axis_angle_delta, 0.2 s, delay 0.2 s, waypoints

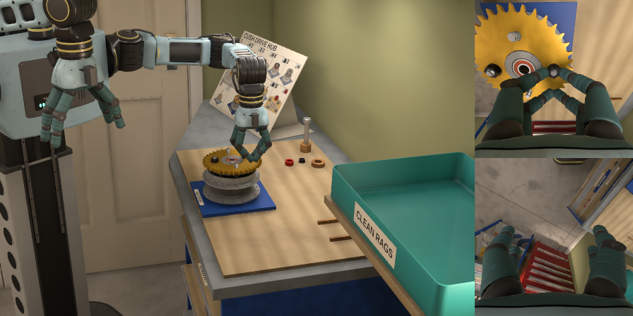R 561 -192 372, 0 0 -100, 0 100 0, 112, tips 19 -66 131, 19 66 131, -19 66 131, -19 -66 131. L 484 317 135, 5 -3 -100, 52 86 0, 12, tips 18 14 130, 19 -14 131, -19 -6 128, -19 6 128. Base. Camera 1507 -716 785, -66 63 -41, 69 72 0

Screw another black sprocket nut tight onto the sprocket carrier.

right position: -0.1 0.1 0.0; rotation: 0.43 -0.90 -0.09 0.1
left position: -1.7 -0.8 0.0; rotation: -0.01 0.01 -1.00 63.7; gripper: 0.0; thumb: 0.0 -0.9 -0.3; index: 0.0 1.7 -0.7; middle: 0.0 0.8 -0.4; ring: 0.0 -0.8 -0.4
base: 0.0 0.0 0.0
